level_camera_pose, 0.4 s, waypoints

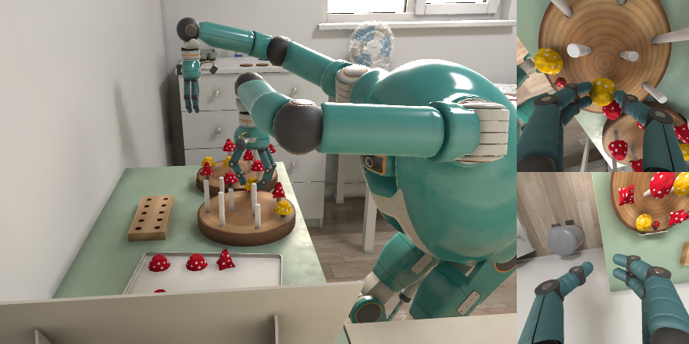R -210 325 1395, 1 100 0, -3 0 -100, 28, tips 0 -23 146, 12 22 146, -12 22 146. L -21 431 1024, 0 100 -1, -93 0 38, 31, tips 0 25 145, 12 -23 147, -12 -23 146. Base. Camera 528, -1 37 93, 100 1 0
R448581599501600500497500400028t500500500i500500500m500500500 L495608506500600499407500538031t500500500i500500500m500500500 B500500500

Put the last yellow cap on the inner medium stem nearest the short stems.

R448581599501600500497500400029t500499500m500500501 L495610506501600499408501539016t500495499i500504499m500503499
